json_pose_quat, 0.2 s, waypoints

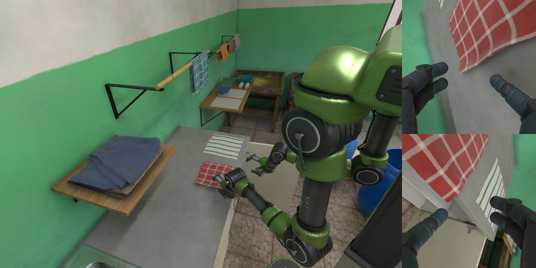R 498 -77 1000, 83 9 -55, 56 -2 83, 54, tips 0 -36 145, 12 35 147, -12 35 147. L 502 171 1001, 83 -11 -55, -55 3 -83, 54, tips 0 36 145, 12 -35 146, -12 -35 147. Base. Camera -87 647 1838, 69 -46 -56, -58 -81 -5
{"right": {"position": [0.498, -0.077, 1.000], "rotation": [0.301, 0.615, 0.632, 0.364], "gripper": 0.054, "thumb": [0.000, -0.036, 0.145], "index": [0.012, 0.035, 0.147], "middle": [-0.012, 0.035, 0.147]}, "left": {"position": [0.502, 0.171, 1.001], "rotation": [0.304, -0.595, 0.649, -0.363], "gripper": 0.054, "thumb": [0.000, 0.036, 0.145], "index": [0.012, -0.035, 0.146], "middle": [-0.012, -0.035, 0.147]}, "base": [0.000, 0.000, 0.000]}

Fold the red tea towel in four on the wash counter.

{"right": {"position": [0.504, -0.094, 1.000], "rotation": [0.300, 0.554, 0.656, 0.416], "gripper": 0.057, "thumb": [0.000, -0.037, 0.145], "index": [0.012, 0.036, 0.147], "middle": [-0.012, 0.036, 0.147]}, "left": {"position": [0.470, 0.144, 1.001], "rotation": [0.362, -0.622, 0.595, -0.358], "gripper": 0.057, "thumb": [0.000, 0.037, 0.145], "index": [0.012, -0.036, 0.147], "middle": [-0.012, -0.036, 0.147]}, "base": [0.000, -0.001, 0.000]}
